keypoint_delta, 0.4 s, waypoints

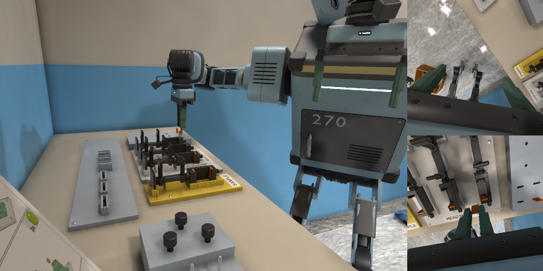R -71 196 859, 0 100 0, -36 -1 93, 15. L 271 50 463, 0 100 0, -87 0 49, 110. Base. Camera 300, 1 27 96, 100 -2 0

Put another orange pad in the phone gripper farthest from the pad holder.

R506500377494499512505499485 L500500500
